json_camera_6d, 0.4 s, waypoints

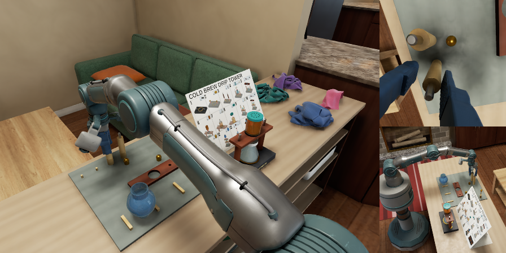R -324 93 968, 0 83 56, 24 54 -81, 42. Base. Camera 713, 0 -83 -56
{"arm": {"position": [-0.324, 0.093, 0.968], "rotation": [0.972, -0.133, 0.194, 0.235, 0.543, -0.806], "gripper": 0.042}, "base": [0.000, 0.000, 0.000]}

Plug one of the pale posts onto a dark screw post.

{"arm": {"position": [-0.325, 0.095, 0.973], "rotation": [0.972, -0.133, 0.194, 0.235, 0.543, -0.806], "gripper": 0.017}, "base": [0.000, 0.000, 0.000]}
